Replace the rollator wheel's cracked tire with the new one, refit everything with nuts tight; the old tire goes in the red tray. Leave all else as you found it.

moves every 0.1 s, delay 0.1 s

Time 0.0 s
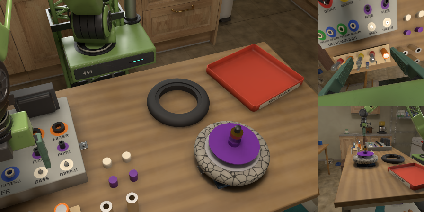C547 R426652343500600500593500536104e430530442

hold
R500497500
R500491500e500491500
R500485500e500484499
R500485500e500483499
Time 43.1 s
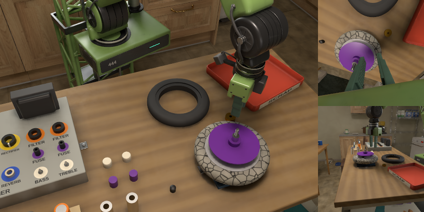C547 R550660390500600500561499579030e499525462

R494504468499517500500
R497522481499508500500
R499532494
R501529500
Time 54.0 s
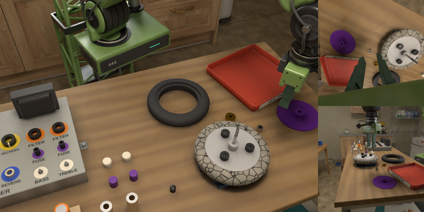C547 R577654393501600500441500419030e511528465

R463496467500507501500
R465508468500506500500
R473526476500505500500
R483540485
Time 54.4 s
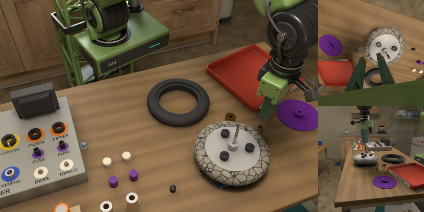C547 R561654379501600500433501425030e505530457

R494541494
R497533499499501500500
R500522500
R500514500
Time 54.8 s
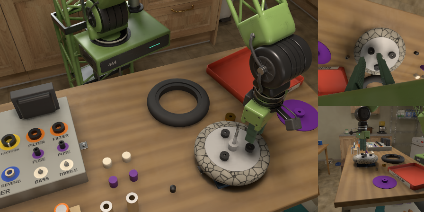C547 R558671377500600500432500427030e508535451

R500508500
R500505500
hold
hold
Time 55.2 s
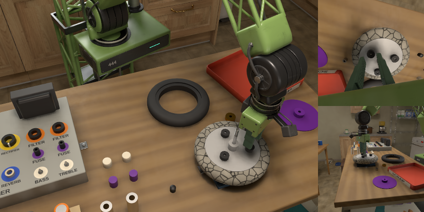C547 R558674377500600500432500427030e509536450

R500500500
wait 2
R500502500
R500504500
R500510499
R500516500
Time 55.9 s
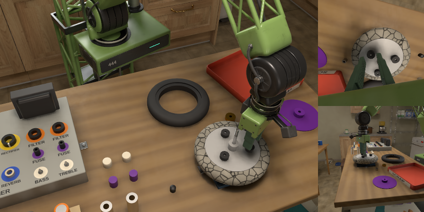C547 R559675377500600500432500427030e509537449

R500516500
R500510500
R500506500
R500504500
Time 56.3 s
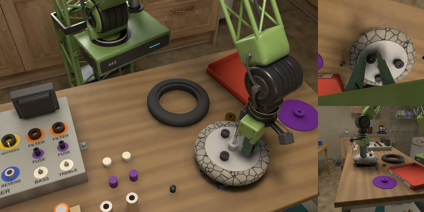C547 R559681376500600500432500427030e511539446

hold
R500500500500500500470
hold
hold
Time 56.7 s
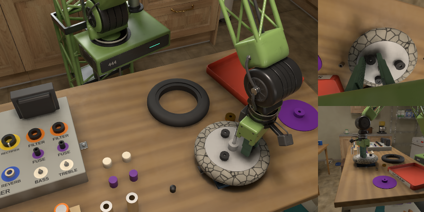C547 R559682376500600500432500427024e511539446

hold
hold
hold
hold
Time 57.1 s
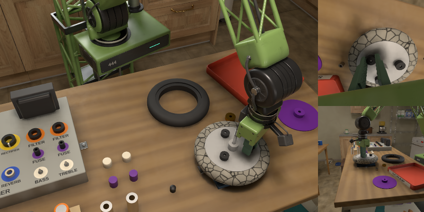C547 R559682376500600500432500427021e511539446

hold
R500499500500482500500
R500499500500465500500
R500499500500459500500
R500499500500458500500
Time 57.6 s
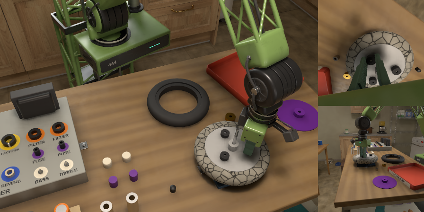C547 R559682377500600500466500406021e511539446

R500499500500458500500
R500499500500459500500
R500499500500460500500
R500499500500460500500
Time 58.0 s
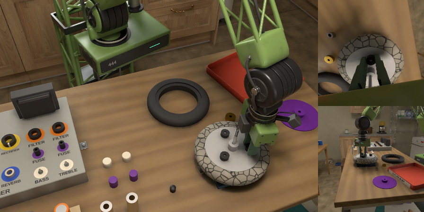C547 R559682377500600500527500404021e511539446

R500499500500460500500
R500499500500460500500
R500499500500460500500
R500499500500460500500
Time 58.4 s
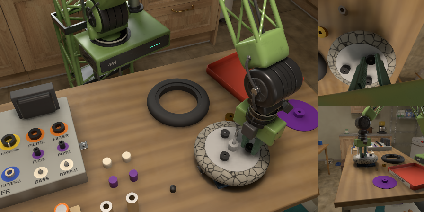C547 R559682377500600500577500437021e511539446

R500499500500460500500
R500499500500460500500
R500499500500460500500
R500499500500460500500
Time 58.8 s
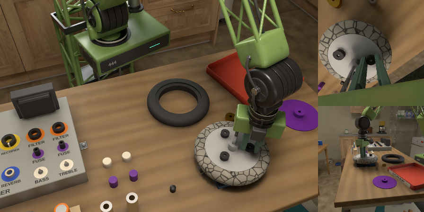C547 R559682377500600500600500492021e511539446

R500499500500460500500
R500499500500460500500
R500499500500460500500
R500499500500460500500
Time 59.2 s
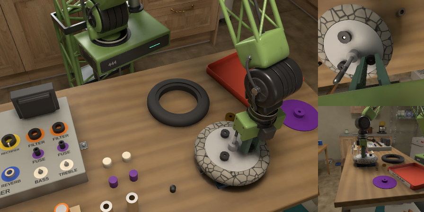C547 R559682377500600500587500550021e511539446

R500499500500460500500
R500499500500460500500
R500499500500460500500
R500499500500460500500
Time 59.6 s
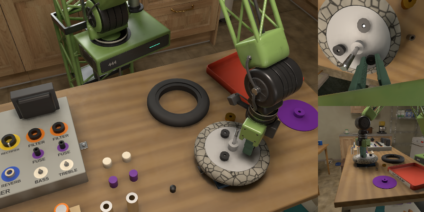C547 R559681377500600500543500590021e511539446

R500499500500460500500
R500499500500460500500
R500499500500460500500
R500499500500460500500
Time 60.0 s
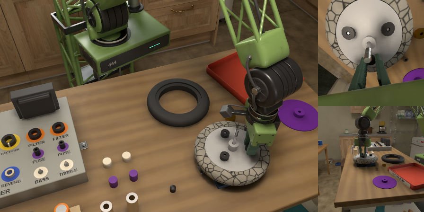C547 R559681377500600500484500599021e511539446

R500499500500460500500
R500499500500460500500
R500499500500460500500
R500499500500466500510
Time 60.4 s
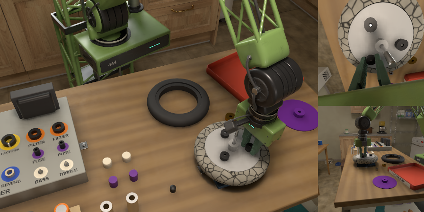C547 R559681377500600500431500572021e511539446

R500499500500482500509
R500500500500495500500
hold
R500500500500506500500
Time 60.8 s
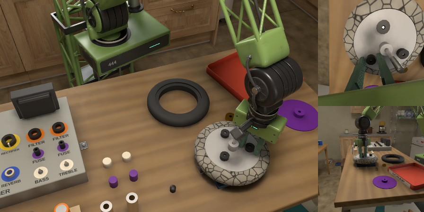C547 R559681377500600500420500560031e511539446

R500500500500522500500
R500500500500535500500
R500500500500539500500
R500500500500540500500
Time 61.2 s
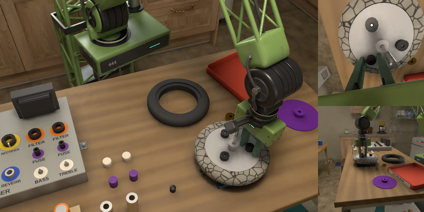C547 R559681377500600500453500588031e511539446

R500500500500540500500
R500500500500540500500
R500499500500540500500
R500500500500540500500
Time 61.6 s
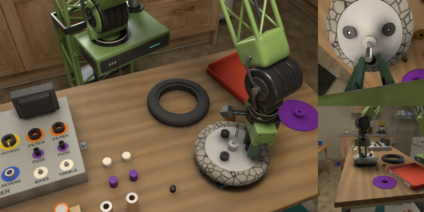C547 R559681377500600500512500599031e511539446

R500501500500540500500
R500500500500540500500
R500500500500540500500
R500500500500540500500
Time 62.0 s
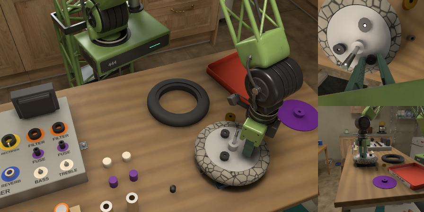C547 R559681377500600500566500575031e511539446

R500500500500540500500
R500500500500540500500
R500500500500540500500
R500500500500540500500
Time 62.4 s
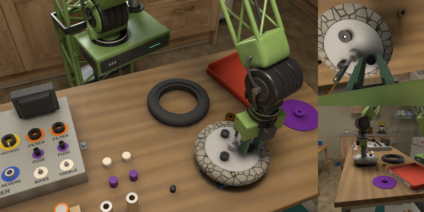C547 R559681377500600500597500524031e511539446

R500500500500540500500
R500500500500540500500
R500500500500540500500
R500500500500540500500
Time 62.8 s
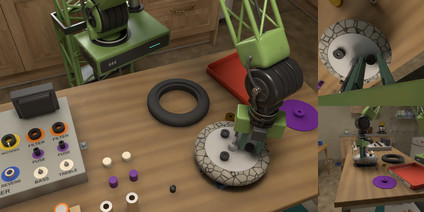C547 R559681377500600500593500464031e511539446

R500500500499540500500
R500500500499540500500
R500500500500539500500
R500500500500539500500
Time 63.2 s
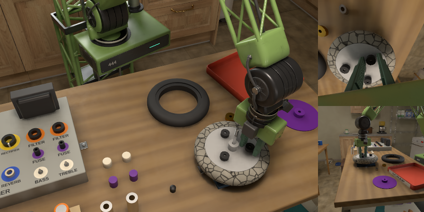C547 R559681377500600500557500418031e511539446

R500500500500540500500
R500499500500540500500
R500500500500541500500
R500500500500541500500
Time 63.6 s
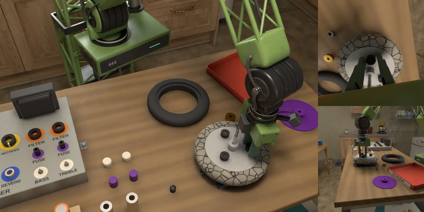C547 R559681377500600500500500400031e511539446

R500500500500541500500
R500500500500542500500
R500500500500542500469
R500500500500530500500
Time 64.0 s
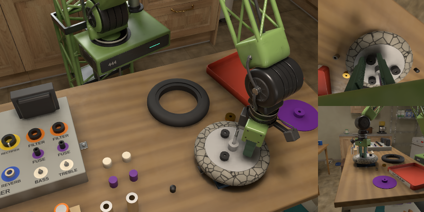C547 R559681377500600500441500419030e511539446

R500500500500513500500
hold
hold
R500500500500500500500
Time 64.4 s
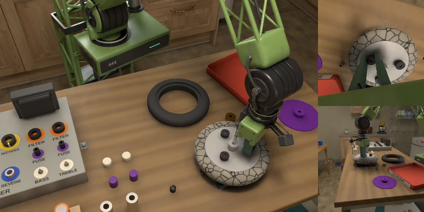C547 R559681376500600500432500427021e511539446

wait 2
R500500500500483500500
R500500500500465500500
R500500500500459500500
R500500500500459500500
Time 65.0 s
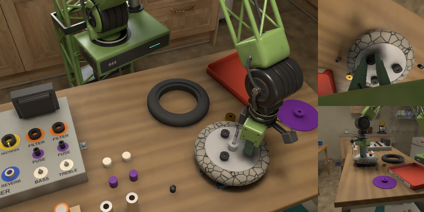C547 R559681377500600500460500409021e511539446

R500500500500459500500
R500500500500459500500
R500500500500459500500
R500500500500459500500
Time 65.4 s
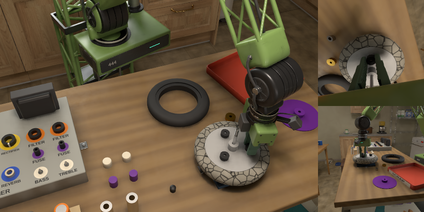C547 R559681377500600500520500402021e511539446

R500500500500460500500
R500500500500460500500
R500500500500460500500
R500500500500460500500
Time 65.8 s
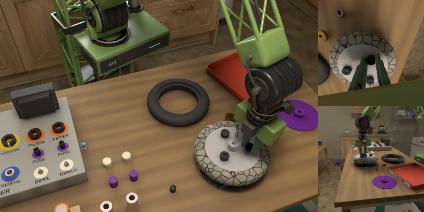C547 R559681377500600500572500431021e511539446

R500500500500460500500
R500500500500460500500
R500500500500460500500
R500500500500460500500
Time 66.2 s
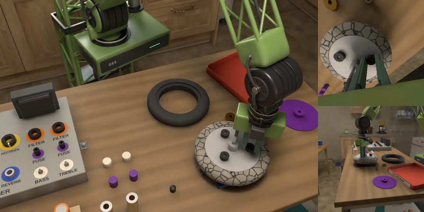C547 R559681377500600500599500484021e511539447

R500500500500460500500
R500500500500460500500
R500500500500460500500
R500500500500460500500
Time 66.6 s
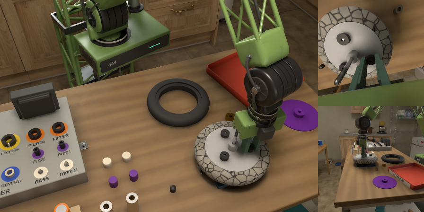C547 R558681377500600500590500543021e511539447

R500500500500460500500
R500500500500460500500
R500500500500460500500
R500500500500460500500
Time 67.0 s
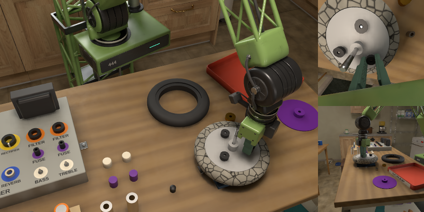C547 R558681377500600500550500587021e511539446

R500500500500460500500
R500500500500460500500
R500500500500460500500
R500500500500460500500
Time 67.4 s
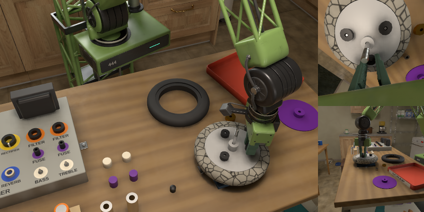C547 R558681377500600500491500600021e511539446

R500500500500460500500
R500500500500460500500
R500500500500460500500
R500500500500466500510
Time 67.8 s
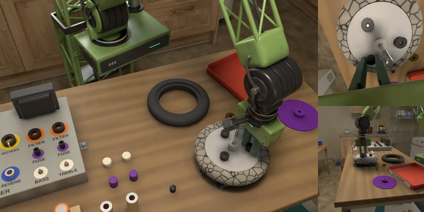C547 R558681376500600500436500577021e511539446

R500500500500482500509
hold
hold
R500500500500506500500
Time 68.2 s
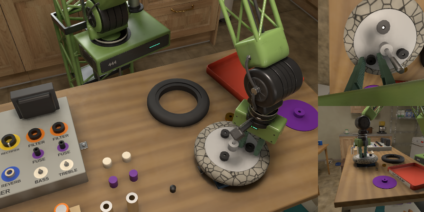C547 R558681376500600500420500560031e511539446

R500500500500522500500
R500500500500535500500
R500500500500539500500
R500500500500540500500
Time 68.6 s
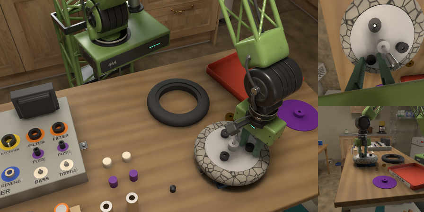C547 R558681376500600500447500585030e511539446

R500500500500540500500
R500500500500540500500
R500500500500540500500
R500500500500540500500
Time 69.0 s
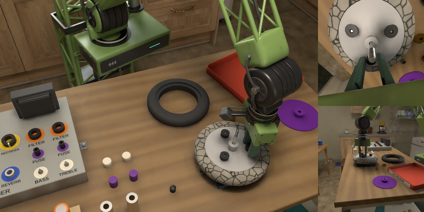C547 R558681376500600500505500600030e511539446

R500500500500540500500
R500500500500540500500
R500500500500540500500
R500500500500540500500
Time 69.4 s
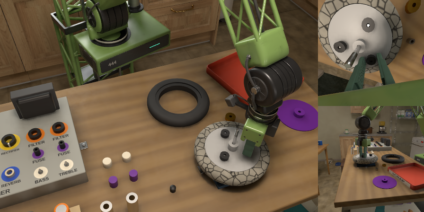C547 R558681376500600500561500580030e511539447

R500500500500540500500
R500500500500540500500
R500500500500540500500
R500500500500540500500
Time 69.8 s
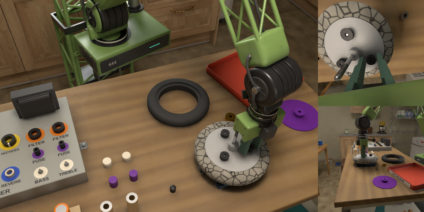C547 R558681376500600500595500531030e511539447

R500500500500540500500
R500500500500540500500
R500500500500539500500
R500500500500539500500
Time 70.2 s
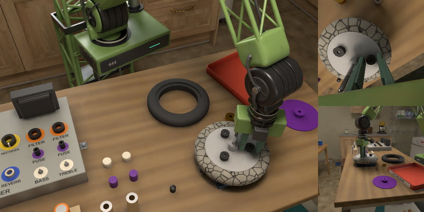C547 R558681376500600500596500472030e511539446

R500500500500540499500
R500500500500540499500
R500500500500540500500
R500500500500540500500
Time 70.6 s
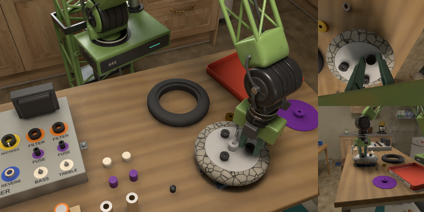C547 R558681376500600500563500422030e511539446

R500500500500540500500
R500500500500540500500
R501500500500541500500
R500500500500541500500
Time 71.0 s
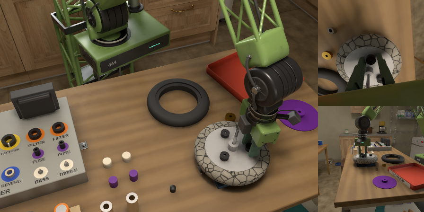C547 R559681376500600500508500400031e511539446

R500500500500541500500
R500500500500541500500
R500500500500541500469
R500500500500531500500
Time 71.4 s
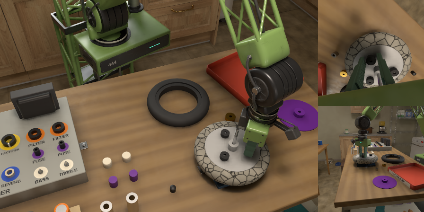C547 R559681376500600500448500415030e511539446

R500500500500514500500
hold
R500500500500500500500
hold
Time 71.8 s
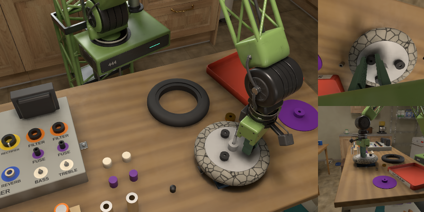C547 R559681376500600500432500427022e511539446

hold
R500500500500483500500
R500500500500465500500
R500500500500459500500
R500500500500459500500
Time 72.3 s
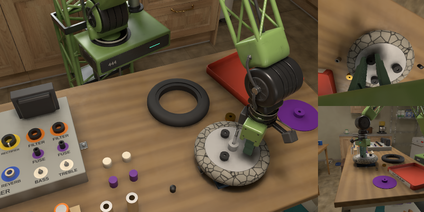C547 R559681376500600500459500409022e511539446

R500500500500458500500
R500500500500458500500
R500500500500460500500
R500500500500460500500
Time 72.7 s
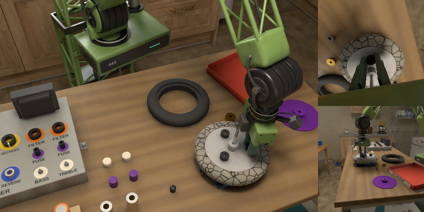C547 R559681377500600500521500402022e511539446

R500500500500460500500
R500500500500460500500
R500500500500460500500
R500500500500460500500
